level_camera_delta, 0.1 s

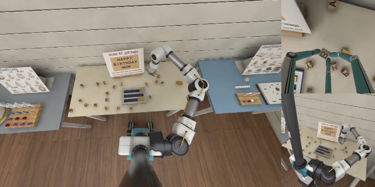R 117 846 535, -1 100 7, 97 2 -23, 23, tips 0 -33 200, 8 6 200, -9 6 200. Base. Camera 917, 0 93 36, 100 0 0

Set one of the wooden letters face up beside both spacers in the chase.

R471499449499442497485t500506499i497495498m503495499 B500500500
